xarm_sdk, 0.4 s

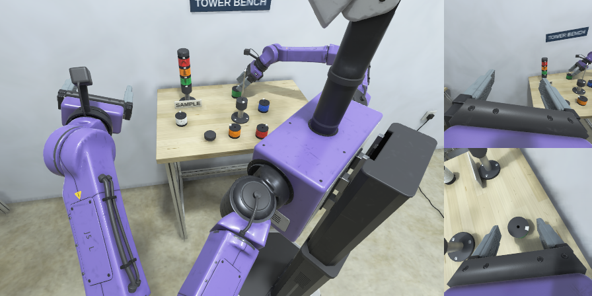R 581 -351 921, 50 41 -77, 64 -77 0, 76. L 424 328 1259, 83 -55 -7, -54 -77 -34, 94. Base. Camera -63 479 1541, 46 -52 -72, -72 -69 3
right.set_servo_cartesian([580.5, -351.0, 921.1, 179.7, -40.0, 40.0])
right.set_gripper_position(687)
left.set_servo_cartesian([423.6, 328.5, 1259.2, -101.7, -69.8, -112.8])
left.set_gripper_position(850)
base.move(0.0, 0.0, 0.0)

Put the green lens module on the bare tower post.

right.set_servo_cartesian([593.7, -339.3, 878.9, 179.6, -40.0, 40.0])
left.set_servo_cartesian([423.9, 328.6, 1259.0, -101.7, -69.8, -112.8])
